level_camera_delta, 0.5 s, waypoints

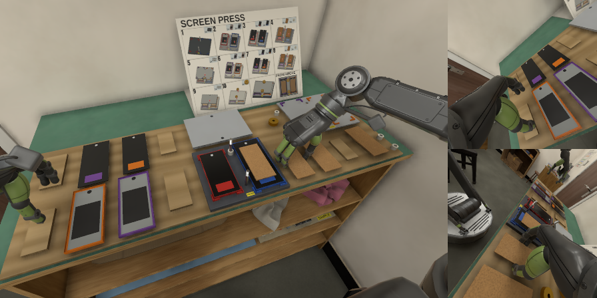R 191 443 391, -1 100 0, -95 -1 -33, 49, tips 15 15 124, 23 79 125, 6 79 125, -9 41 58, -21 40 53. L -339 359 222, 0 100 0, 32 0 -95, 70, tips 15 -4 124, 24 -89 125, 7 -89 125, -10 -41 66, -22 -39 60. Base. Head -19 46. Camera 465, 0 72 70, 100 0 0

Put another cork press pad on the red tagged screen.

R498450500500500500485t501516498i499492499m500493498r499501499l500502498 L500500500500500500499t500500500i500500500m500500500l500500500 B500500500
